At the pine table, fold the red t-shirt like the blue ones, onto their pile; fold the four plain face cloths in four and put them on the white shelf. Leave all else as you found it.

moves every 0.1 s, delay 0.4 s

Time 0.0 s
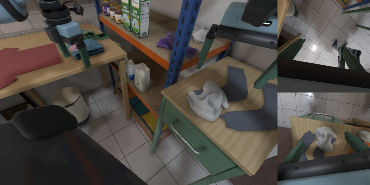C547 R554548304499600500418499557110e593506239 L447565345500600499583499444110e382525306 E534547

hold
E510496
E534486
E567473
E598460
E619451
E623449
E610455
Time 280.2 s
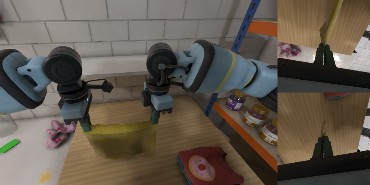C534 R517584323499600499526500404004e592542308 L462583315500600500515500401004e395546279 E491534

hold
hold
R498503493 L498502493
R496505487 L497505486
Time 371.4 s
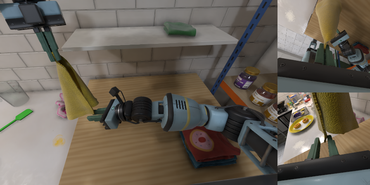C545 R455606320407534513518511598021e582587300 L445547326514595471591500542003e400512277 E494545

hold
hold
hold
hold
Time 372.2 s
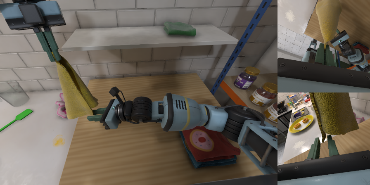C545 R455606320407534513518511598021e582587300 L445547326514595471591500542003e400512277 E494545

hold
hold
hold
hold
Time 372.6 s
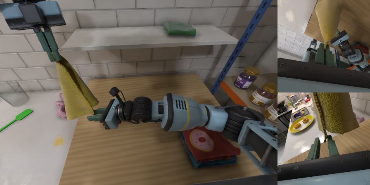C545 R455606320407534513518511598021e582587300 L445547326514595471591500542003e400512277 E494545

hold
hold
hold
hold
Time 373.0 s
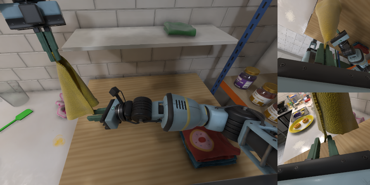C545 R455606320407534513518511598021e582587300 L445547326514595471591500542003e400512277 E494545

hold
hold
hold
hold
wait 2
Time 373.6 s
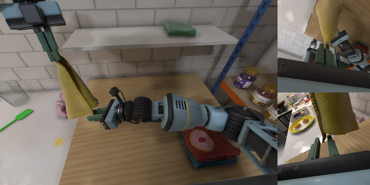C545 R455606320407534513518511598021e582587300 L445547326514595471591500542003e400512277 E494545

hold
hold
hold
hold
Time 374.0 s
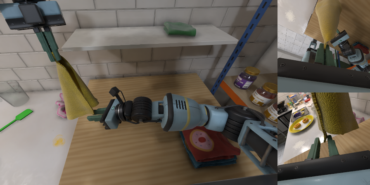C545 R455606320407534513518511598021e582587300 L445547326514595471591500542003e400512277 E494545

hold
hold
hold
hold
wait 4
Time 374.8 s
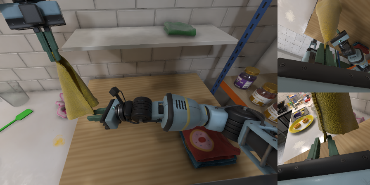C545 R455606320407534513518511598021e582587300 L445547326514595471591500542003e400512277 E494545

R499499501500500500492
R499498502500500500487
R498497502
R498497502500500500497
R499498501
R500499500500500500505
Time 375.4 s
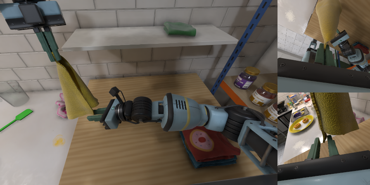C545 R455606320407534513518511598017e582587300 L445547326514595471591500542003e400512277 E494545

R500500500500500500495
R500500500
hold
R500499500
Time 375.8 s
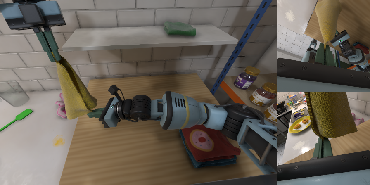C545 R454605321407534513518511598003e581586300 L445547326514595471591500542003e400512277 E494545

hold
hold
hold
hold
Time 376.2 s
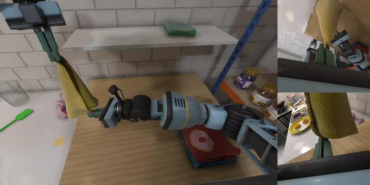C545 R454605321407534513518511598003e581586300 L445547326514595471591500542003e400512277 E494545

hold
hold
hold
R501499500500500497500 L500500500499498499500
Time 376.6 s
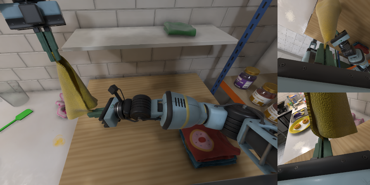C545 R454604321407534513518511598003e581586300 L445547326514595471591500542003e400512277 E494545

R503499500500499495500 L500500499499495498500
R505497499500498494500 L500500499499494497500
R508498499500498493500 L500500498498493496500
R511497499500498492500 L501501498498493496500
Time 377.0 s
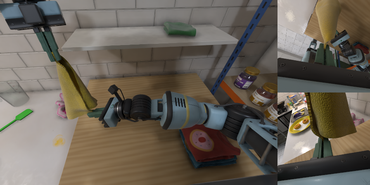C545 R455604321407534513518511598003e581586300 L445547326514595470591500542003e400512277 E494545

R513497500500498491500 L501502497498492495500e492500495
R515496499501497491500 L501502497498491495500
R517496498501497491500 L502502496498490495500
R520498499500497490500 L502505496497489495500
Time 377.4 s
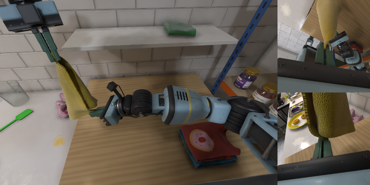C545 R457603321411543511517509598003e582580303 L445547325521593470586497551003e398513276 E494545

R522494500500497490500 L502503496497489494500
R524494499501497489500 L502504496498489494500
R526493499501497489500 L503505495498489494500
R528491500501497488500e513476502 L503506495497488494500
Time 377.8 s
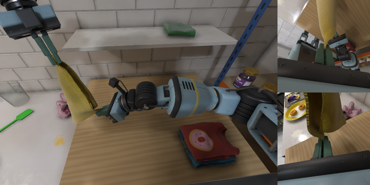C545 R464602321417555508514506599003e586572305 L446549324532590470578493562003e394515274 E494545

R528490500501497488500e512475501 L503507495497488494500
R528489500500497488500e511477499 L502508495497488494500
R529485501501496488500 L503506494497488494500
R528486500501496488500 L503510494497487494500
